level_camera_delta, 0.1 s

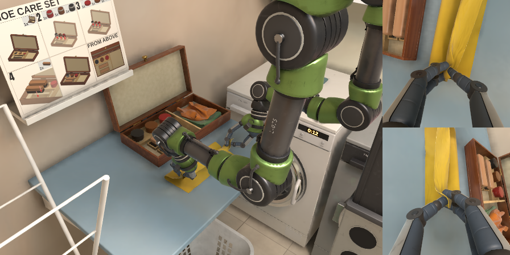R 140 875 1106, -72 69 -8, -61 -58 53, 0, tips 0 -3 143, 12 1 147, -12 1 146. L -33 876 946, -7 87 48, 76 36 -55, 0, tips 0 7 145, 12 -3 148, -12 -4 147. Base. Camera 1815, 0 59 81, 100 1 0

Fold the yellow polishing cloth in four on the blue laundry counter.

R504503496499500499500t500525483i500475484m500478486 L503503497497498499500t500482491i500517492m500514493 B500500500
